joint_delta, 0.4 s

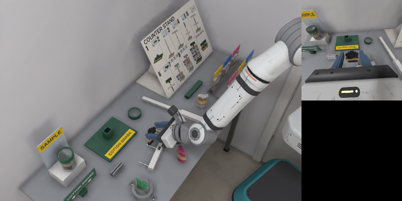R joints -69 51 97 79 -41 -40, 435 580 916, 78 24 -57, 30 -95 1, 48. Torso joints 546. Camera -90 989 1827, 53 -40 -75, -61 -79 -1

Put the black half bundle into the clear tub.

R517476540256588591494
